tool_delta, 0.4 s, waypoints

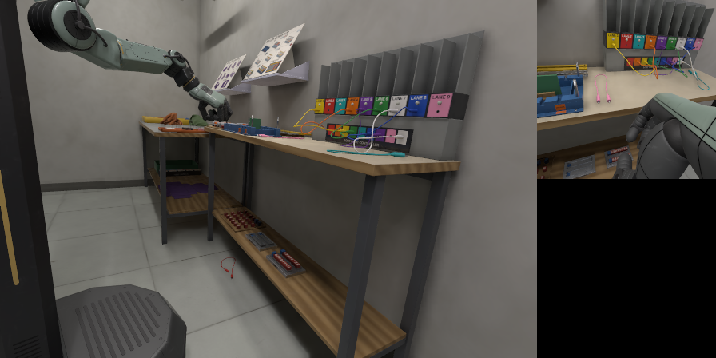R -207 28 1083, 6 87 49, 99 0 -11, 10, tips 22 36 129, 23 77 130, 8 52 89, -14 49 79. Base. Camera 934, 2 23 97, 100 -7 0

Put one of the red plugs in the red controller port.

R538356526514487467499t500500500i500500500m500500501r500500500 B500500500
